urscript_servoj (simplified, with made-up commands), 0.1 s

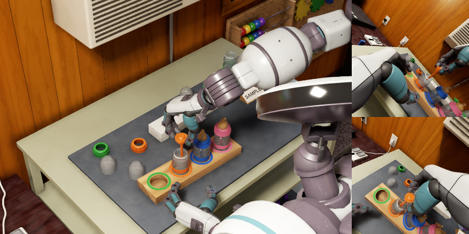R joints 136 52 -111 131 54 -66 80, 636 -112 181, 0 0 -100, 98 18 0, 31, tips 22 31 153, 30 83 155, 6 82 155. L joints 49 34 -75 136 -50 -81 155, 517 -50 93, 70 -68 -22, -70 -72 1, 69, tips 21 -13 153, 29 -102 155, 6 -102 155. Torso joints 387. Base. Camera -216 690 1269, 56 -51 -66, -67 -74 1
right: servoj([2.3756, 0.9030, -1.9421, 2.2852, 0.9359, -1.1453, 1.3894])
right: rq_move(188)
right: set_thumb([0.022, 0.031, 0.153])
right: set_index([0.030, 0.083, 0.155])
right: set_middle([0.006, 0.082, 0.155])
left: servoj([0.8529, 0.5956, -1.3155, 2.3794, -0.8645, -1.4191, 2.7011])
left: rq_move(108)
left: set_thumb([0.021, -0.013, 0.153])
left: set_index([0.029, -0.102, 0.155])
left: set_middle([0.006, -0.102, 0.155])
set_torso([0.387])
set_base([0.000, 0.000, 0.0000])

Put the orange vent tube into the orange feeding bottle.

right: servoj([2.3167, 0.8929, -1.9801, 2.2762, 0.8401, -1.1191, 1.4326])
right: rq_move(220)
right: set_thumb([0.022, 0.036, 0.153])
right: set_index([0.030, 0.082, 0.154])
right: set_middle([0.006, 0.080, 0.154])
left: servoj([0.8499, 0.5968, -1.3174, 2.3758, -0.8681, -1.4165, 2.7066])
left: rq_move(106)
left: set_thumb([0.022, -0.013, 0.153])
left: set_middle([0.006, -0.103, 0.155])
set_torso([0.390])
